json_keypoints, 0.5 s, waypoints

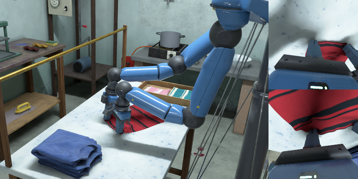R 602 129 20, 8 20 -98, -81 59 6, 2. L 490 220 22, 11 -9 -99, 79 -60 14, 2. Base. Camera -20 1340 759, 34 -86 -39, -92 -39 5
{"right": {"points": [592.1, 104.8, 137.4, 610.5, 122.8, 19.7, 593.0, 135.7, 21.0]}, "left": {"points": [475.9, 230.2, 140.7, 498.2, 213.3, 23.5, 480.8, 226.4, 20.4]}, "base": [0.0, 0.0, 0.000]}

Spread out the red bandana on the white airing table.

{"right": {"points": [592.2, 109.2, 130.0, 609.8, 124.6, 11.9, 592.8, 137.7, 13.0]}, "left": {"points": [476.2, 234.2, 131.3, 497.4, 217.5, 13.9, 481.8, 229.8, 11.1]}, "base": [0.0, 0.1, 0.000]}
